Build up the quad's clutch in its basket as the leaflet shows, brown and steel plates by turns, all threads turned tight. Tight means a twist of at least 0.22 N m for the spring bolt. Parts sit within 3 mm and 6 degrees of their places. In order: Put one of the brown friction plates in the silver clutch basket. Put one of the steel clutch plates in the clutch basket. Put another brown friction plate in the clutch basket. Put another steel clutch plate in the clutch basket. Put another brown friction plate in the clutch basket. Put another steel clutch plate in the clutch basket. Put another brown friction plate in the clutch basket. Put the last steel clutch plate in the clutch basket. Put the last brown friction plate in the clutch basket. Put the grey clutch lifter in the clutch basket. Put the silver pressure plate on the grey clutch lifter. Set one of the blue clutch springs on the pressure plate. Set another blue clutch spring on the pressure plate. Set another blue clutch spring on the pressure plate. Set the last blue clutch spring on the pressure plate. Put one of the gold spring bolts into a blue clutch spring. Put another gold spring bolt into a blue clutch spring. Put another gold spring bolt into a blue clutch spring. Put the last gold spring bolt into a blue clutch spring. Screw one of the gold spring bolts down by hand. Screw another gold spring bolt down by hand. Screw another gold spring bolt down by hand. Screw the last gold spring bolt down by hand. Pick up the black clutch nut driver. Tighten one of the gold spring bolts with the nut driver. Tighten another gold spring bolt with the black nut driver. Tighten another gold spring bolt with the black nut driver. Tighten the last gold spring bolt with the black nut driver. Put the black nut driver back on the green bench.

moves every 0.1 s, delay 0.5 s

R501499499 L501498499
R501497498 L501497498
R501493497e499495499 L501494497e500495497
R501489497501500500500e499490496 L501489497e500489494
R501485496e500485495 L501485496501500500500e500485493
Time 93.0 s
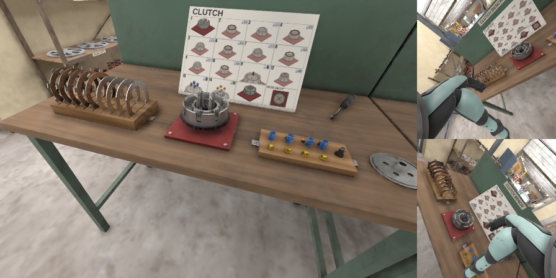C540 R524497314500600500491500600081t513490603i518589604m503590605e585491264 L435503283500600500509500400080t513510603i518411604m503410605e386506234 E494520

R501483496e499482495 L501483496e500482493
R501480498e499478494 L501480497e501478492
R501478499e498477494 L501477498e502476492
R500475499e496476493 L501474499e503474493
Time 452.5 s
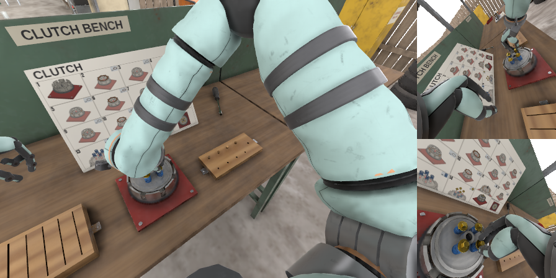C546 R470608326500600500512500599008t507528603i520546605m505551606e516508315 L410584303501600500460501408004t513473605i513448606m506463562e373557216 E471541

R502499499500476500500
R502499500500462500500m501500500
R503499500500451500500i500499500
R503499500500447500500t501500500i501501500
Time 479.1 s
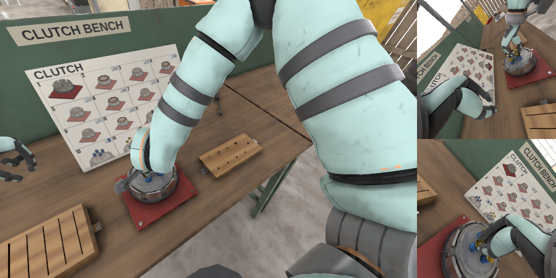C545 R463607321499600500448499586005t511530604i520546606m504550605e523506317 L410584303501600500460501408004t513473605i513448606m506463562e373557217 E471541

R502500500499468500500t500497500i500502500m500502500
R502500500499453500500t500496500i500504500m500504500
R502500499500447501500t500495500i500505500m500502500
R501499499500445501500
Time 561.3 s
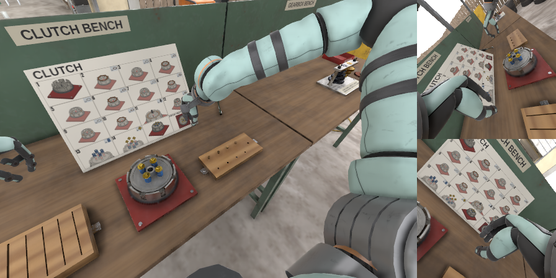C546 R494592361500600499444500583017t512524604i520554605m505554606e569513324 L410584303501600500460501408004t513473605i513448606m506463562e373557216 E471541

R534511531501484500500
R532511529501485500500
R528511525500487500500
R523511521500489500500
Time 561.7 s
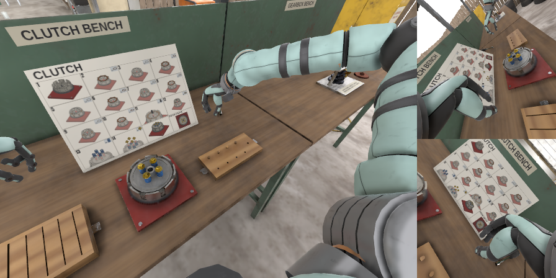C546 R511594377500600499422501563017t512524604i520554605m505554606e584522323 L410584303501600500460501408004t513473605i513448606m506463562e373557216 E471541

R521511519501491500500e492526509 Le500501501
R520512518501492499500e490528509
R519513518501493499500e486531510
R518513517501494500500e482530510
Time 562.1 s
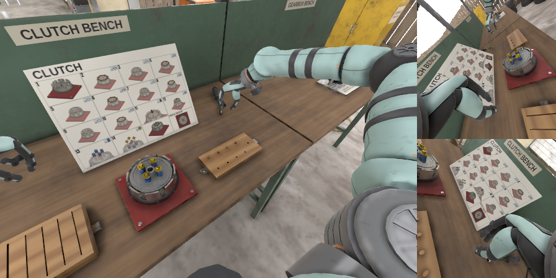C546 R526600391500600500410500543017t512524604i520554605m505554606e588533325 L410584303500600500460501408004t513473605i513448606m506463562e373557216 E471541

R513509510e486519508
R505502503500499499500
hold
R499497498501500500500
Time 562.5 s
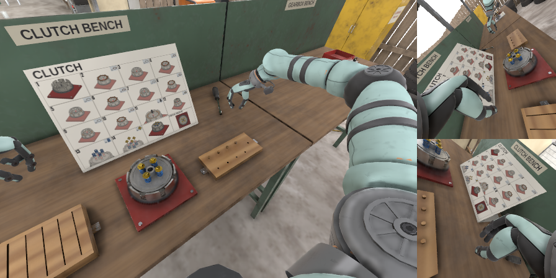C546 R535605400500600500405500530017t512524604i520554605m505554606e585545328 L410584303501600500460501408004t513473605i513448606m506463562e373557216 E471541

hold
hold
hold
hold
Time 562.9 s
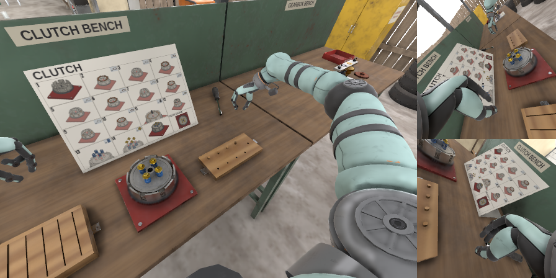C546 R539609404500600499403500525017t512524604i520554605m505554606e580553331 L410585303501600500460500408004t513473605i513448606m506463562e373557216 E471541

R499498498
R498497497
hold
hold
hold
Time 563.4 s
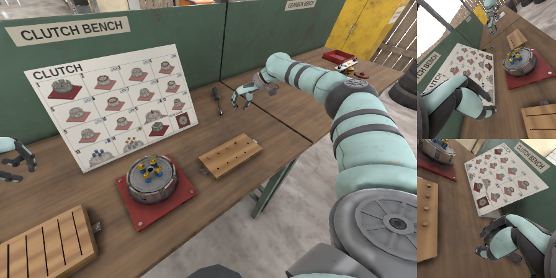C546 R539609404500600500403500525017t512524604i520554605m505554606e580553331 L410584303501600500460500408004t513473605i513448606m506463562e373557216 E471541

B500496503
B500486511
B500473522
B500461531
B500451538
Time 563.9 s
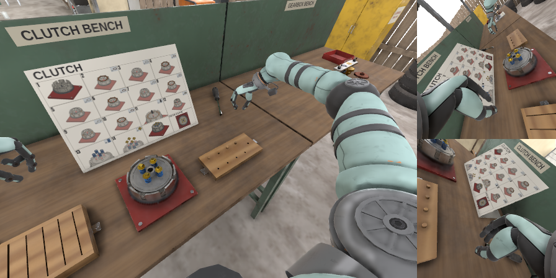C546 R539609404500600500403500526017t512524604i520554605m505554606e580553331 L410584303501600500460501408004t513473605i513448606m506463562e373557216 E471541

B501444543
B501440547
B501438549
B501439548
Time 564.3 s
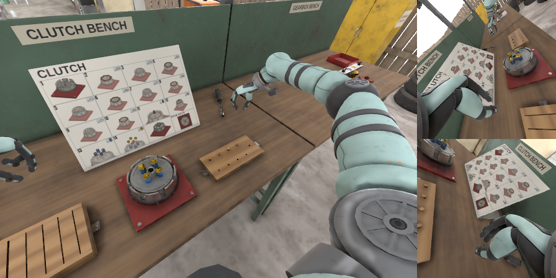C545 R540608404501600501403500525017t512524604i520554605m505554606e583553332 L411585304501600501460501408004t513473605i513448606m506463562e375557217 E471541

B502443545
B501450540
B500458533
B500469524
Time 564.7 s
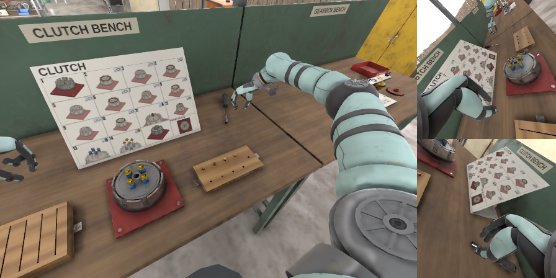C546 R539609404500600500403500526017t512524604i520554605m505554606e579553331 L410584303500600500460501408004t513473605i513448606m506463562e372557216 E471541

B500482514
hold
hold
hold
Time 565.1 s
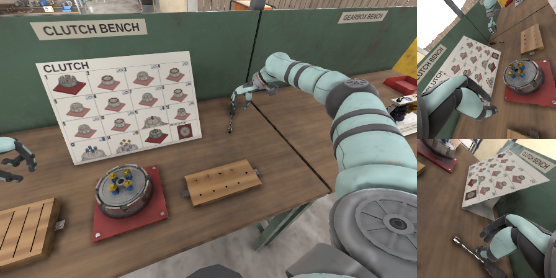C546 R538610404500600500403500525017t512524604i520554605m505554606e579553331 L410584303500600500460500408004t513473605i513448606m506463562e372557216 E471541

hold
hold
hold
hold
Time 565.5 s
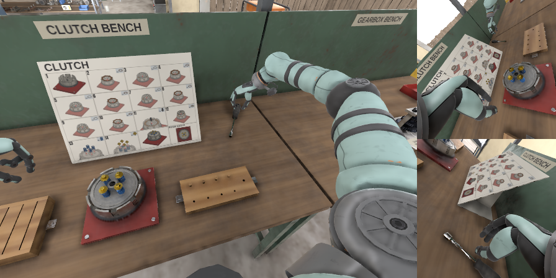C546 R538609403500600500403500525017t512524604i520554605m505554606e578552330 L409584303500600500460500408004t513473605i513448606m506463562e371557214 E471541

hold
hold
R499494501505500499500t500497500i500504500m500504500
R500492505511500497500t500491500i500509500m500509500e509498496
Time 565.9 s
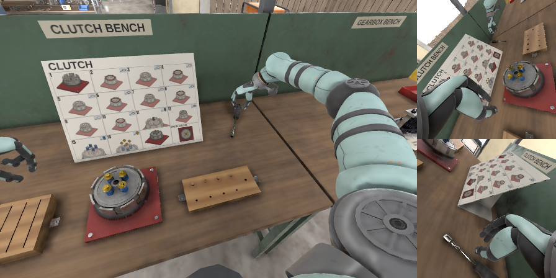C546 R539609404500600500403500525017t512524604i520554605m505554606e581553331 L411585303501600500460501408004t513473605i513448606m506463562e373557216 E471541

R500493510516500496500t500486500i500514500m500514500e510499495
R500497514519500495500
R499506516520500495500
R499515516520500495500
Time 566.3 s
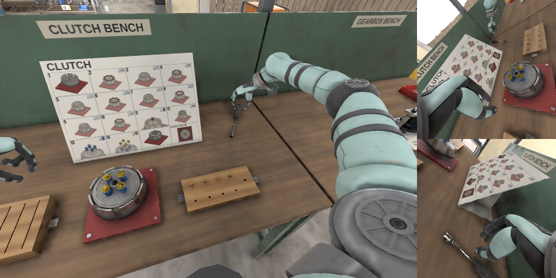C546 R539609404500600500403500525017t512524604i520554605m505554606e580553331 L410584303501600500460501408004t513473605i513448606m506463562e373557216 E471541

R499522513518500495500
R500527510515500496500
R500528506511500497500
R500524502507500498500
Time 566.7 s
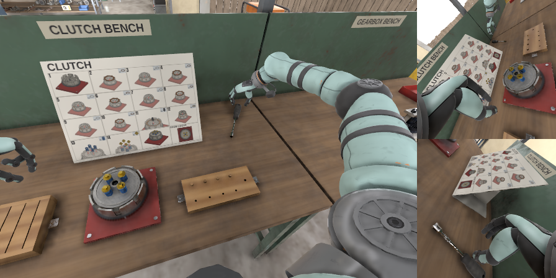C546 R539608409506597522403500525041t512513605i520566606m505566606e584552329 L410585303500600500460501408004t513473605i513448606m506463562e373557216 E471541

R500515499504500499500
R500505499
R500501498
hold
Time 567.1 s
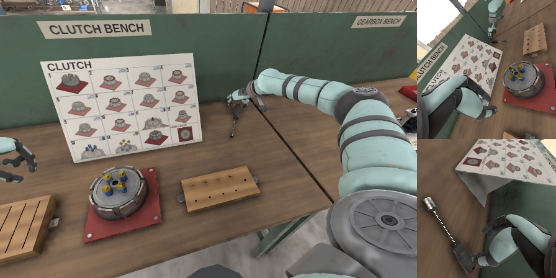C546 R539617417513587547403500525046t512510604i520569605m505569606e585557328 L410585303501600500460501408004t513473605i513448606m506463562e373557216 E471541

hold
R500498499
hold
hold
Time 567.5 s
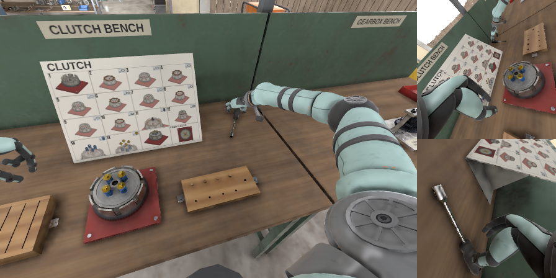C546 R539625418514584553403500526046t512510604i520569605m505569606e584561328 L410585303501600500460501408004t513473605i513448606m506463562e373557216 E471541

R501504501
R502510503
R502511504
R502511504
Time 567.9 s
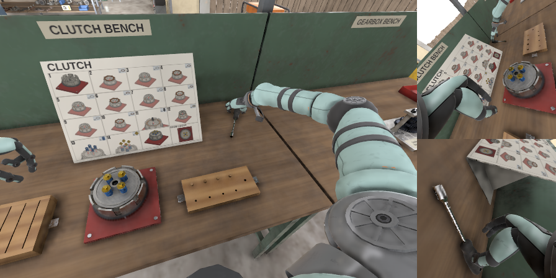C546 R539625418514584553403500526046t512510604i520569605m505569606e584561328 L410585303501600500460501408004t513473605i513448606m506463562e373557216 E471541

R503510504501499500500
R502510503
R501508503
R502506503500500500500t500504500i500497500m500497499
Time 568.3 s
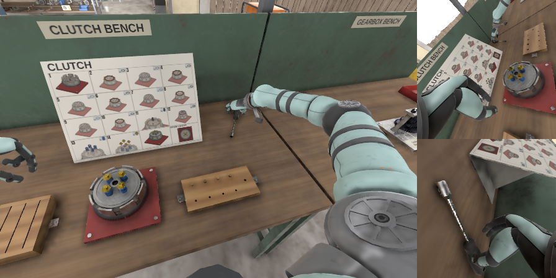C546 R540628419514584552403500526046t512510604i520569605m505569606e583564329 L410585303501600500460501408004t513473605i513448606m506463562e373557216 E471541

R501503501t500506500i500495500m500494499
hold
Rt500505500i500495500m500495500
Rt500504500i500494500m500496500
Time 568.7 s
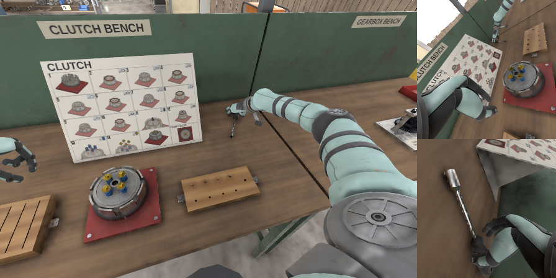C546 R540634422514584553403500524046t512510604i520569605m505569606e579570329 L410585303501600500460501408004t513473605i513448606m506463562e373557216 E471541

Rt500504500i500494500m500496500
Rt500504500i500494500m500495500
Rt500504500i500494500m500496500
Rt500504500i500494500m500496500
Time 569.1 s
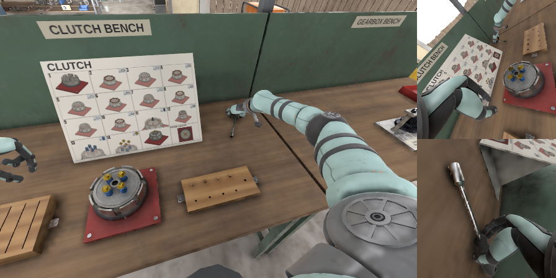C546 R541636422513584553403500524036t513515604i520564606m505563605e577573329 L410585303501600500460501408004t513473605i513448606m506463562e373557216 E471541

Rt500499500i499499500m500496500
Rm500496500
Rm500496500
Rt500501500m500498500
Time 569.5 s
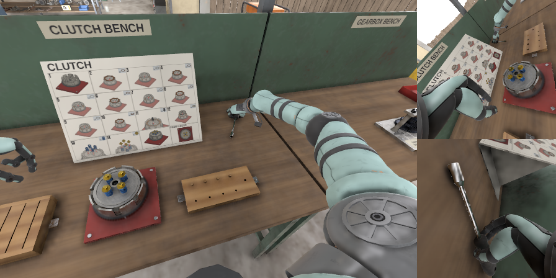C546 R541635423513584553403500524026t513519605i521558606m505558605e577573329 L410585303501600500460501408004t513473605i513448606m506463562e373557216 E471541

Rt501509498i500494498m500498499
Rt501517496i499491498m500495498
Rt502522494i499489497m500493496
R500496498t502520494m500492496
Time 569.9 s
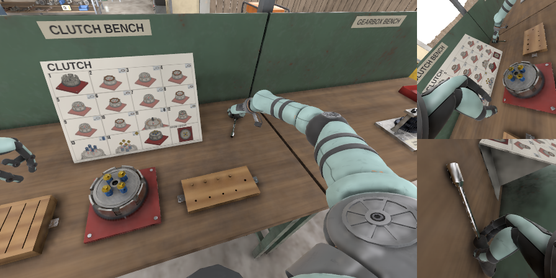C546 R541635423513584553403500524024t512518605i520556606m505554605e577573329 L410585303501600500460501408004t513473605i513448606m506463562e373557216 E471541

R500489496i499489497
R500480493m499491497e512482500
R500471489500502500500t502519495e517470499
R500463486500505500500
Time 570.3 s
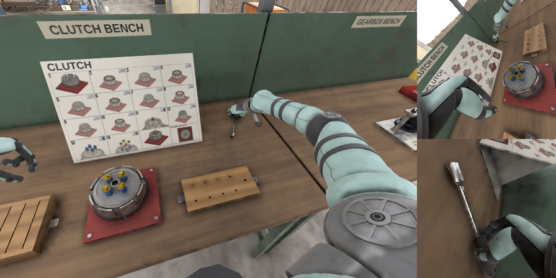C546 R541635422513584553403500524021t513520604i520555605m505553605e577573329 L410585303501600500460501408004t513473605i513448606m506463562e373557216 E471541

R500458486500509500500
R499458488499512500500
R499463489499515500500
R498469488499517501500
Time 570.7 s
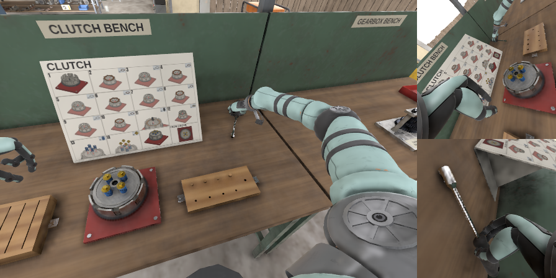C546 R541630421514584553403500525020t513521604i521555606m506553605e580568329 L410584303501600500460500408004t513473605i513448606m506463562e373557216 E471541

R498475488500518501500
R499480488500519500500
R499485487500519500500
R499488487500518501500
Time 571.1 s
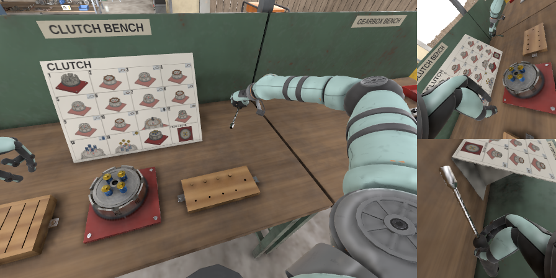C546 R541613416522584550408501539020t512521604i521554606m505553605e587549328 L410584303501600500460501408004t513473605i513448606m506463562e373557216 E471541

R498492486500518501500
R498495486500519500500e492495503
R498498486500518500500
R499500485499518500500
